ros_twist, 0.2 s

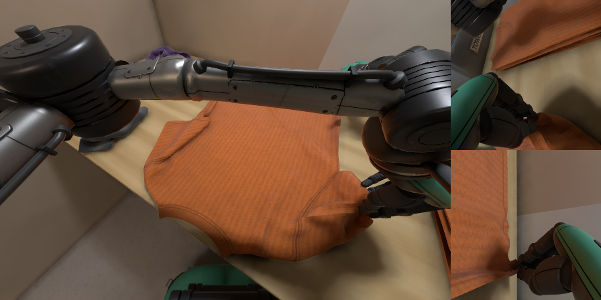R 735 -443 46, 33 -49 -81, 90 42 12, 0, tips 14 45 123, 23 52 126, 5 45 124, -13 47 121, -27 49 109. L 295 -253 80, 1 3 -100, 10 99 3, 0, tips 15 -40 124, 22 -52 126, 2 -49 126, -12 -47 122, -27 -49 109. Base. Head 0 34. Camera 213 0 348, 62 0 -78, 0 -100 0

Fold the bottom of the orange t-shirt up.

right_twist: {linear: {x: 0.006, y: 0.005, z: 0.007}, angular: {x: 0.00, y: 0.00, z: 0.00}}
right_gripper: {position: 0.000}
right_thumb: {thumb_x: 0.000, thumb_y: 0.000, thumb_z: 0.000}
right_index: {index_x: 0.000, index_y: 0.000, index_z: 0.000}
right_middle: {middle_x: 0.000, middle_y: 0.000, middle_z: 0.000}
right_ring: {ring_x: 0.000, ring_y: 0.000, ring_z: 0.000}
right_little: {little_x: 0.000, little_y: 0.000, little_z: 0.000}
left_twist: {linear: {x: 0.011, y: 0.014, z: 0.013}, angular: {x: 0.00, y: 0.00, z: 0.00}}
left_gripper: {position: 0.000}
left_thumb: {thumb_x: 0.000, thumb_y: 0.000, thumb_z: 0.000}
left_index: {index_x: 0.000, index_y: 0.000, index_z: 0.000}
left_middle: {middle_x: 0.000, middle_y: 0.000, middle_z: 0.000}
left_ring: {ring_x: 0.000, ring_y: 0.000, ring_z: 0.000}
left_little: {little_x: 0.000, little_y: 0.000, little_z: 0.000}
cmd_vel: {linear: {x: 0.000, y: 0.000}, angular: {z: 0.00}}
head: {pan: 0.00, tilt: 0.00}
